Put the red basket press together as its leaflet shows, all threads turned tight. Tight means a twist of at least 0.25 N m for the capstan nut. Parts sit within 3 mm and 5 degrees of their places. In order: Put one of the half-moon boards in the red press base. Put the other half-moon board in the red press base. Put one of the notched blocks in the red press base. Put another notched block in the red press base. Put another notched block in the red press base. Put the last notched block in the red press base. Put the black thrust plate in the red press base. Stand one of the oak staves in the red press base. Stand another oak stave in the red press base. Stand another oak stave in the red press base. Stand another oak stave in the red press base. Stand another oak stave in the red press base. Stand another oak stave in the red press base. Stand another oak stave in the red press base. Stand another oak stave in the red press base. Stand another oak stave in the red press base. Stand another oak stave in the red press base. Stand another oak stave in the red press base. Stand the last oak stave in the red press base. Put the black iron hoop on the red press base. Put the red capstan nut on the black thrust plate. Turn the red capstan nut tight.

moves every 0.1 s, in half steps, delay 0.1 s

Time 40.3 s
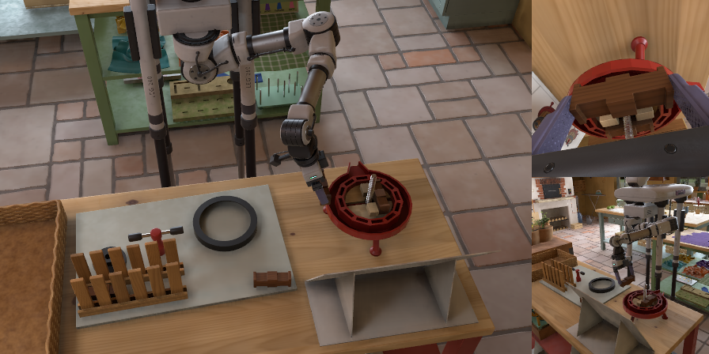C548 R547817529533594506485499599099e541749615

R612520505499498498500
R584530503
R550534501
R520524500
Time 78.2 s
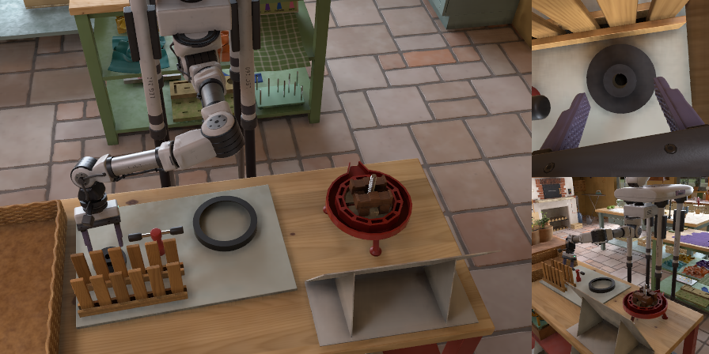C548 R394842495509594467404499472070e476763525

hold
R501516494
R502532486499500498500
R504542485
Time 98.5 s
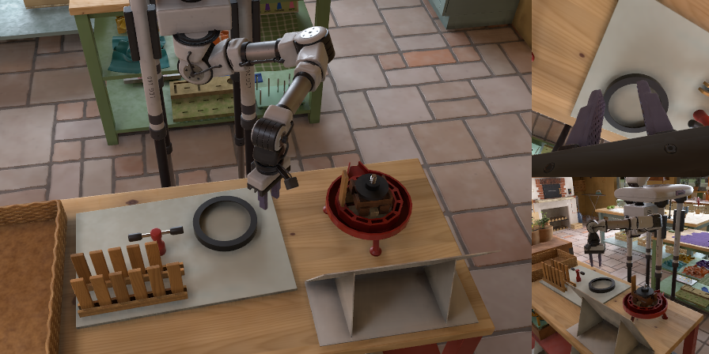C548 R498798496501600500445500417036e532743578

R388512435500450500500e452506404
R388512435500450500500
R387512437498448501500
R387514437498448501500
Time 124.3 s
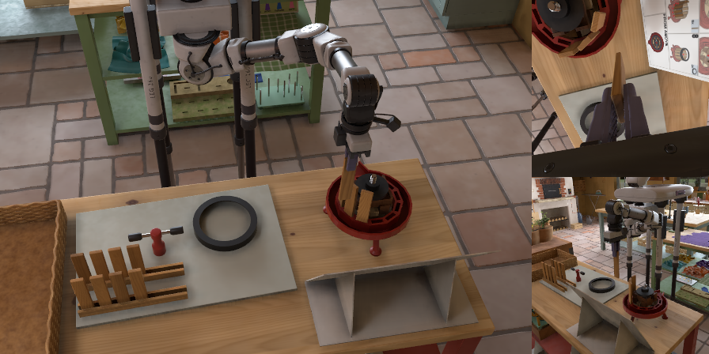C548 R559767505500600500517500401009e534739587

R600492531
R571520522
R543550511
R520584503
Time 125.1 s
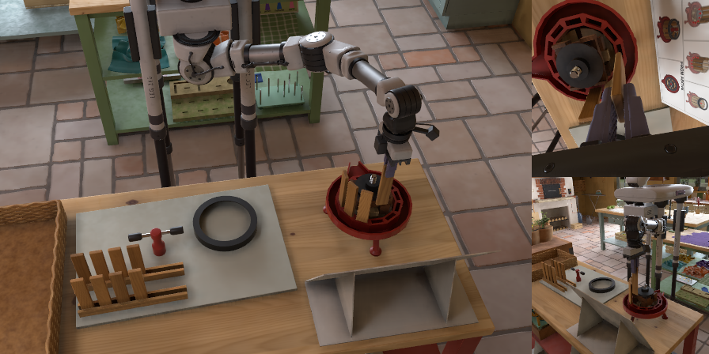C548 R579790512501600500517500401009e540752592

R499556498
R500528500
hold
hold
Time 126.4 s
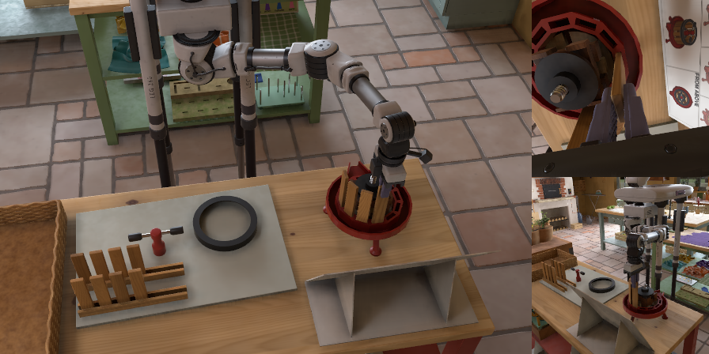C548 R579804512501600500517500401009e541758594

R500510500
R500512500
R500512500
R500512500
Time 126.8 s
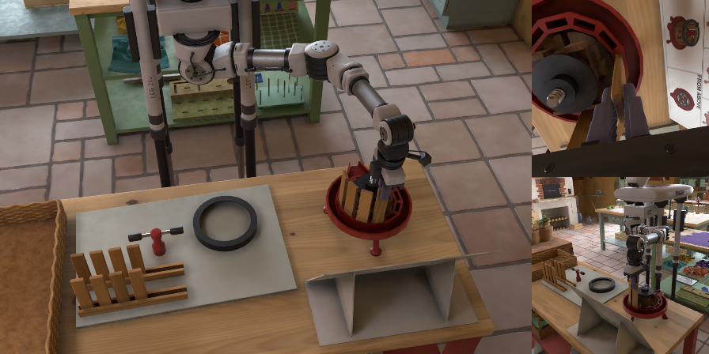C548 R579807512501600500517500401009e542759594

R500512500
R500512500
R500512500
R500512500
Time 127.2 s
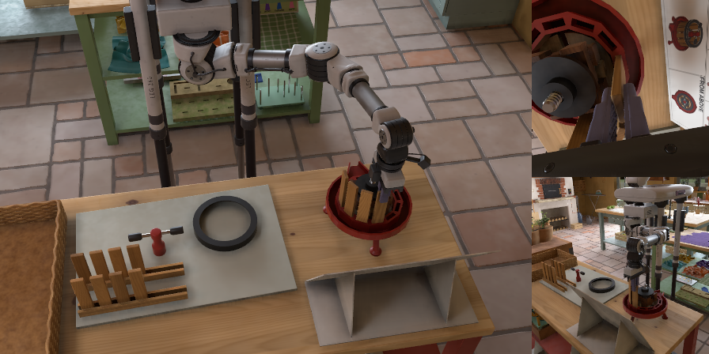C548 R579809512501600500517500401009e542760595

R500510500
R500506500
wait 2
R502504499500500500517
hold
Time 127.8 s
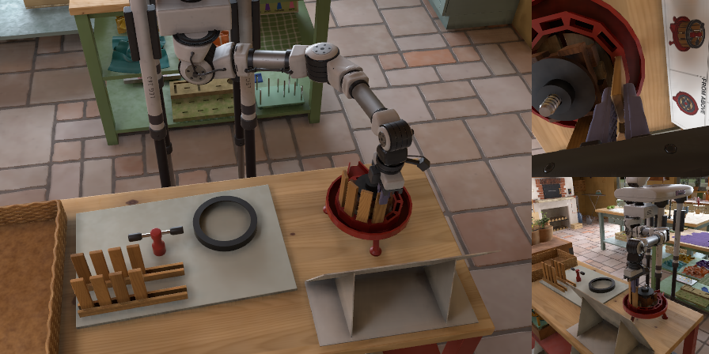C548 R579810512501600500517500401009e542761595

hold
hold
hold
hold
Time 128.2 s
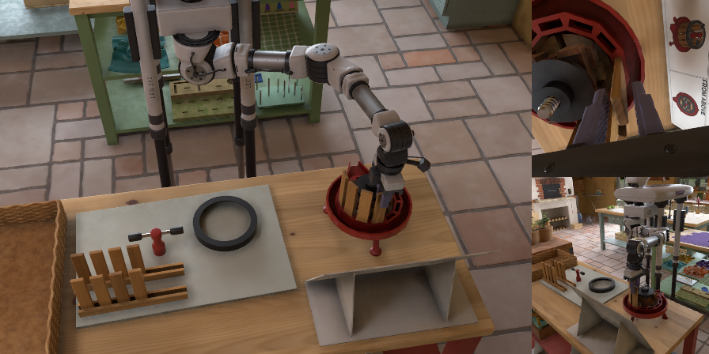C548 R579811512501600500517500401026e542761595

R500486500
R500462500
R492440499
R475432496e495472496
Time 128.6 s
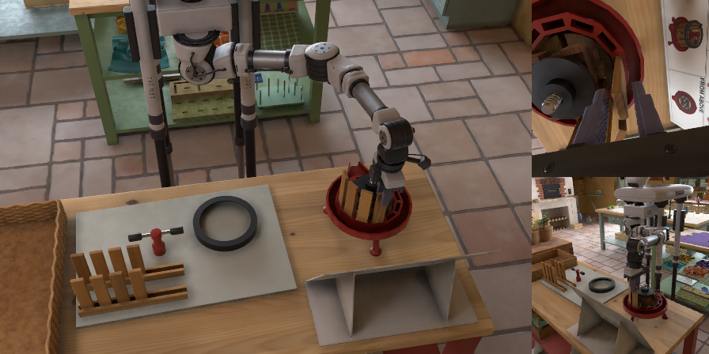C548 R579806512501600500517500401026e541757594

R446440490e497476500
R410460482
R381480476502500499510
R370494474
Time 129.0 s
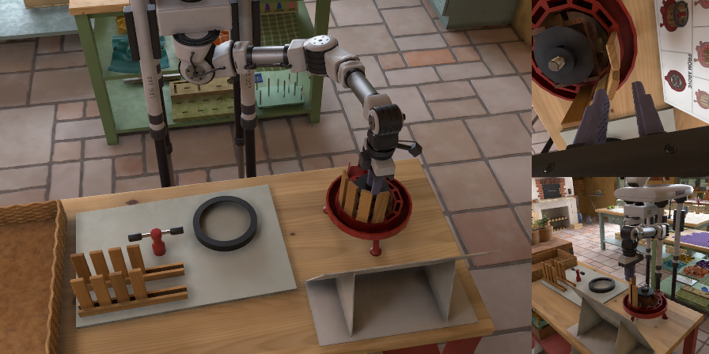C548 R565795509501600500517499401026e541753596

R367502474501498502500
R364510473
R364512473
R366512472
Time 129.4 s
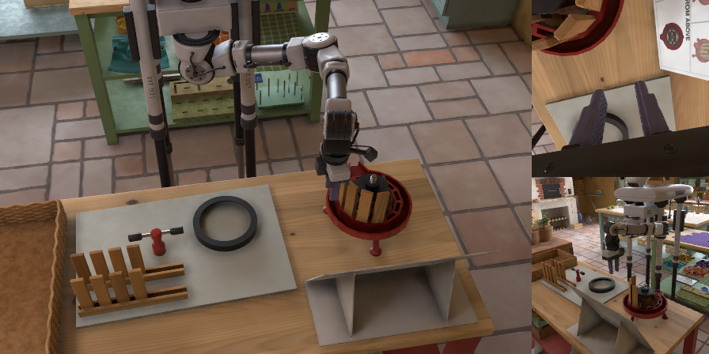C548 R537796503501600500517500402036e540751592

R367510474e487500452
R366510472
R366510472
R366510472
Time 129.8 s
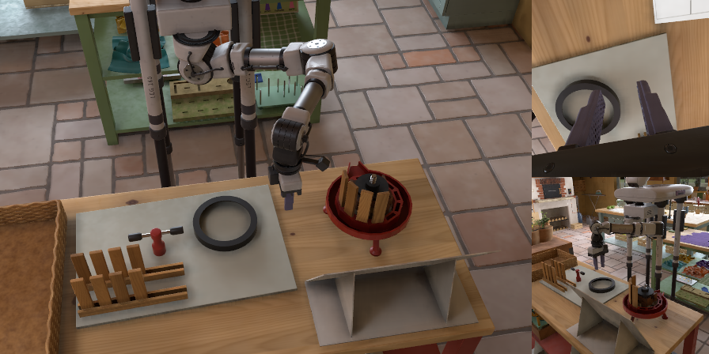C548 R508798498501600500517500402036e536750581

R367510474
R367510474
R367510474e456498423
R367510471498498501500e448500419
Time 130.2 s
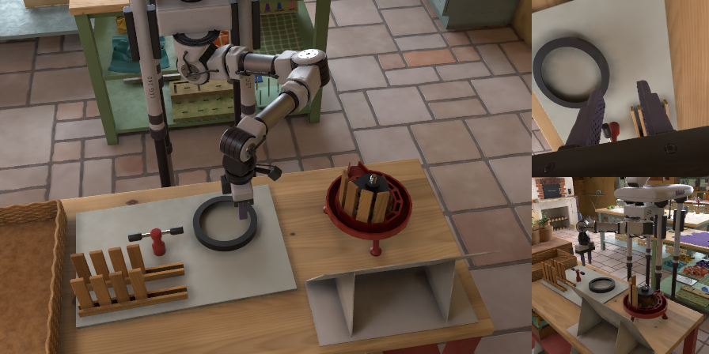C548 R480800492501600500517500402036e528749566

R367510471e441500419
R368510472e434500420
R367510474
R367512474500502500500
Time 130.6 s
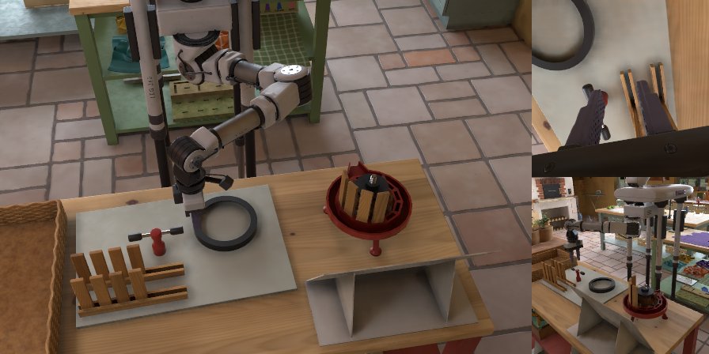C548 R452802487501600500518500402036e514748549

R371516473
R376524472498502501500
R395532478
R428540486498498501500
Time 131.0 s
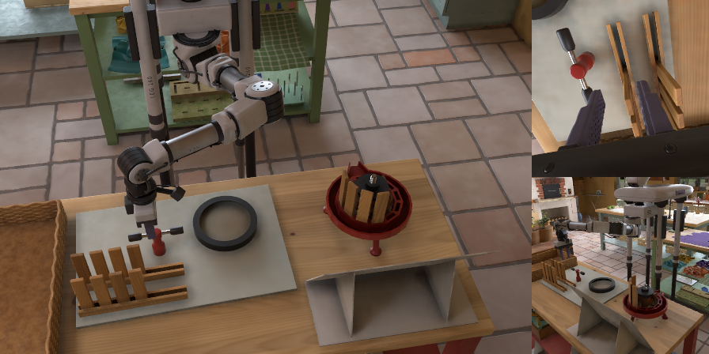C548 R425806481501600500517500401036e495750535

R461536491498496501500
hold
R497504500
hold
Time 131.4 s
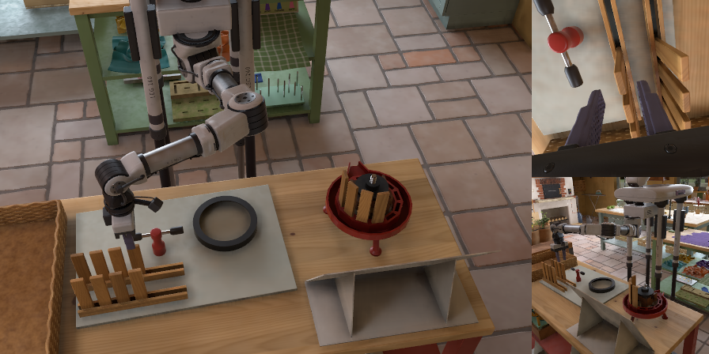C548 R418812480501600500519500402036e492752532

hold
R502516499
R502532499
R502544499
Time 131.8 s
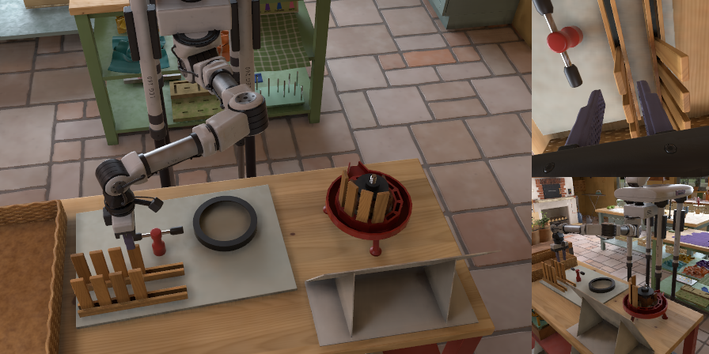C548 R418814480501600499519499402036e492753532

R500546500e504530495
R498544501
R500536500500500500464
R502520499
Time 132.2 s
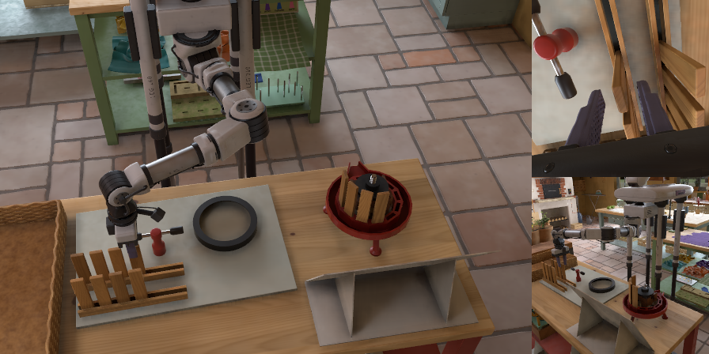C548 R418823480501600500519500402036e492759531

hold
R500500500
hold
hold
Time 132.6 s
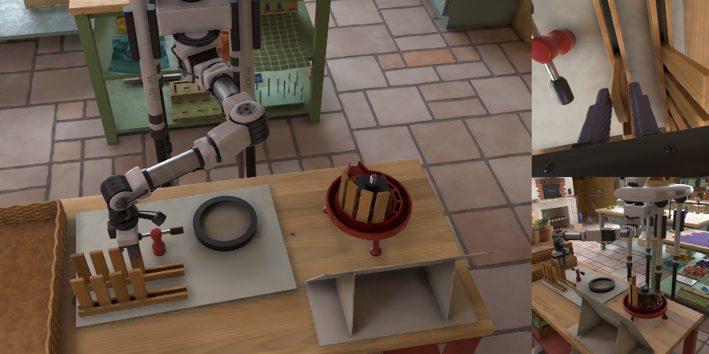C548 R418825480501600500519499402010e492759531

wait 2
R500496500
R499474498500502500500
R503448500500504500500
R521428505500506500500
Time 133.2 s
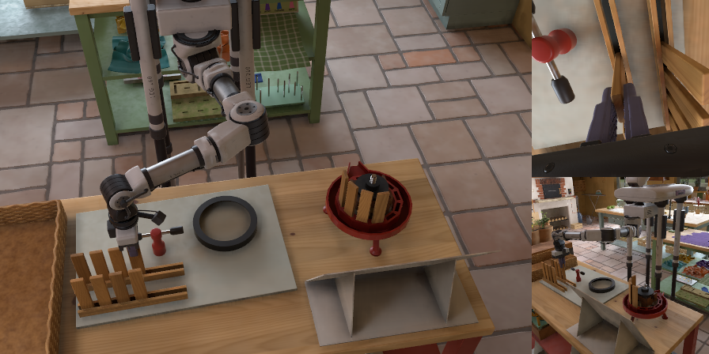C548 R418821479501600500518500402009e492756532

R543420511
R575424517500500500500
R601434523500494500500
R618446525502488499500
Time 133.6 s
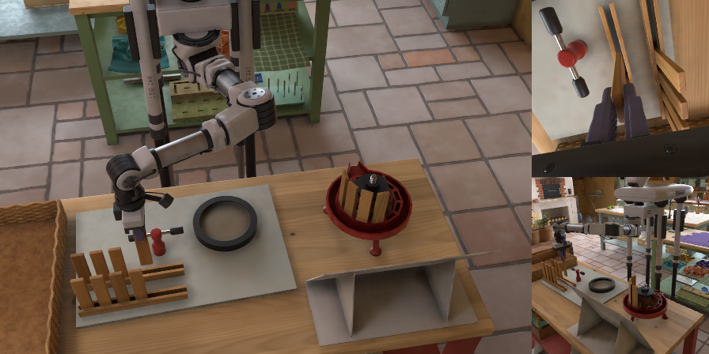C548 R429805482500600499517499401009e503748540

R622454527502484499500
R624462528502484499500e573488573
R624462528500484500500e570496575
R624462528501486502500e561492577
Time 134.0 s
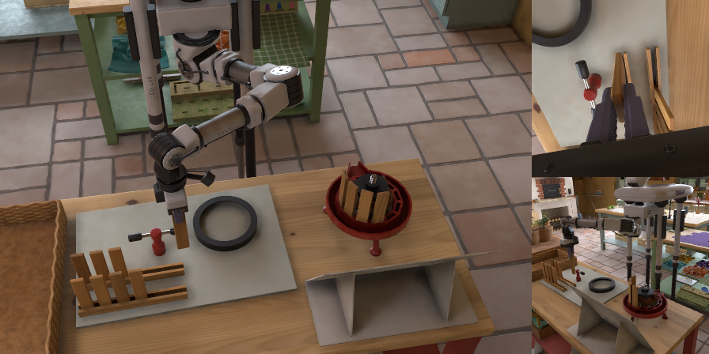C548 R455796488501600499527499404009e519745556

R624462528502486499500e553490575
R624464528502488499500e545490576
R623464526500488500500e540490575
R626462527500488500500e534492570
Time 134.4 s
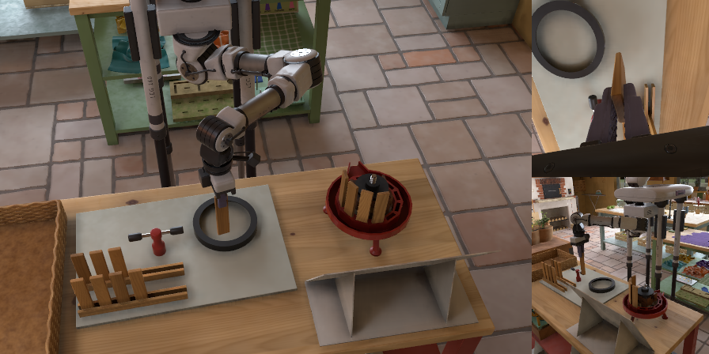C548 R481788493500600500536500407009e529743572

R626460527502488499500e527494564
R624462528502490499500
R623462526500490500500
R623462526499488498500
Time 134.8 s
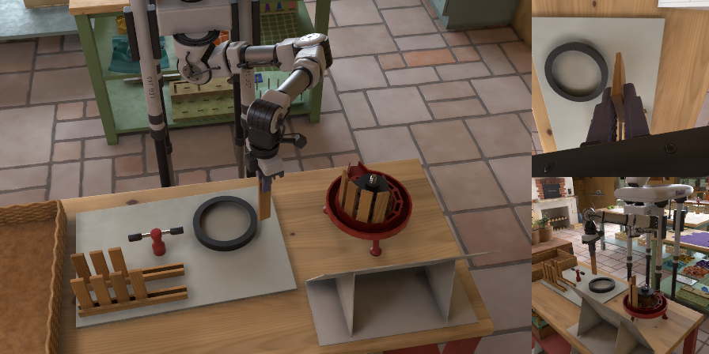C548 R508780499500600500544500410009e534742585

R624462528500488497500
R623462526502490499500
R625464525500488500500
R626464527499488498500
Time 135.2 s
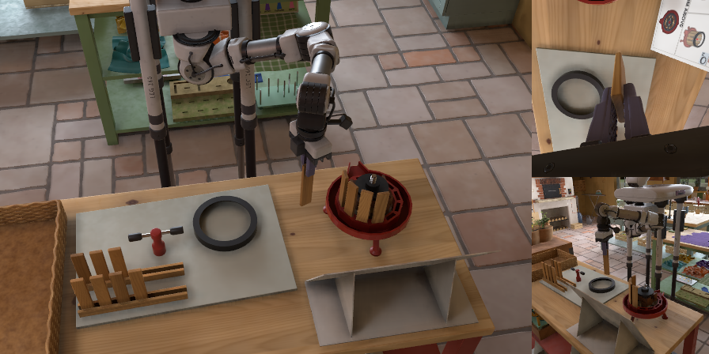C548 R534772504500600500551500414009e535740592

R626462527499488498500
R625462525500490497500
R625466525502490499500
R626476527500490500500
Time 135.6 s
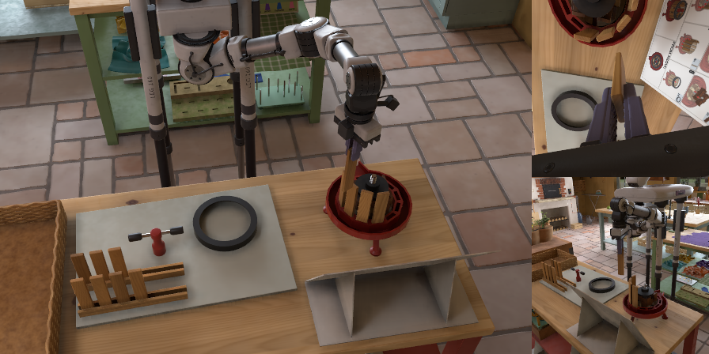C548 R561764510500600500558500418009e534737590

R623492526499490498500
R604522520500492497500
R579552514500494497500
R548586507
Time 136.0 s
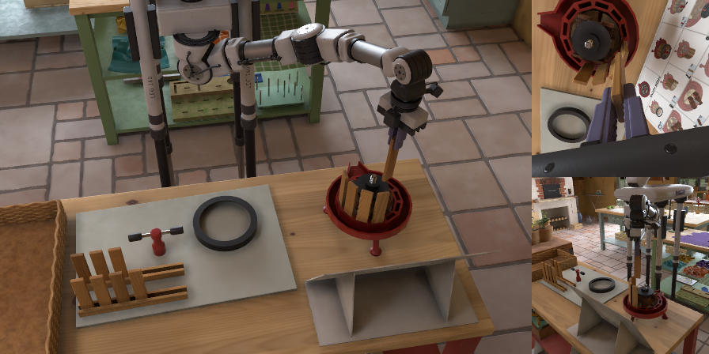C548 R584765515499600500563501422009e532740581

R521612502
R506624501
R502620499
R499598498
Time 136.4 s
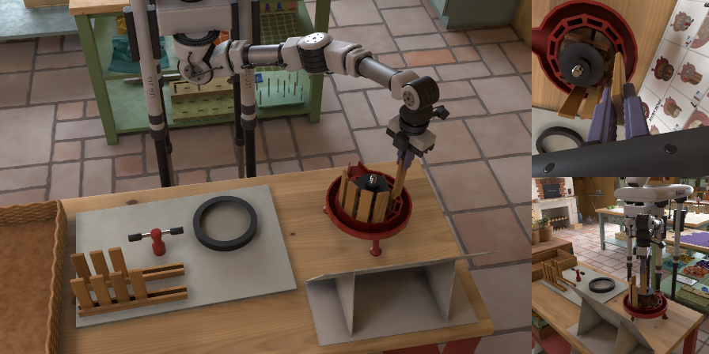C548 R589788516501600500564500423009e539751590

R499570498
R500536500
hold
hold
